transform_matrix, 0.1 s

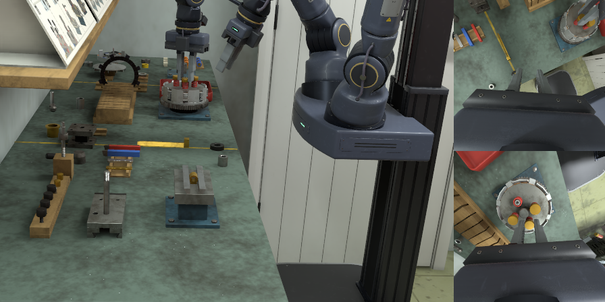R 508 14 112, 0 0 -100, -91 42 0, 20. L 429 238 194, 36 -22 -91, -51 -86 1, 30. Base. Camera 606 1759 507, -12 -94 -33, -99 11 7
right matrix: -0.418 -0.909 -0.003 0.508 -0.909 0.418 -0.001 0.014 0.002 0.003 -1.000 0.112; gripper: 0.020
left matrix: 0.781 -0.510 0.359 0.429 -0.460 -0.860 -0.220 0.238 0.421 0.006 -0.907 0.194; gripper: 0.030
base: 0.000 0.000 0.000

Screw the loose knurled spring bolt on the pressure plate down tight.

right matrix: -0.611 -0.791 -0.005 0.509 -0.791 0.611 -0.001 0.014 0.004 0.003 -1.000 0.112; gripper: 0.000
left matrix: 0.781 -0.510 0.359 0.429 -0.460 -0.860 -0.220 0.238 0.421 0.007 -0.907 0.194
